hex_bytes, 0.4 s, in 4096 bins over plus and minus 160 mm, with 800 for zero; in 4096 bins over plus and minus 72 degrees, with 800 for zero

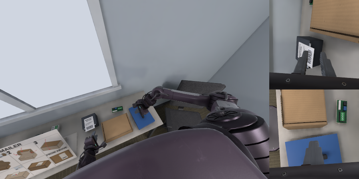R 14 686 306, -41 91 0, -37 -17 91, 0. L -298 741 149, -23 60 77, 28 79 -54, 26. Base. Camera 878, 0 79 62, 100 0 0

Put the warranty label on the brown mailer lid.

7FE804802800800800FFF63C8C299C9A9787832C3B800800800
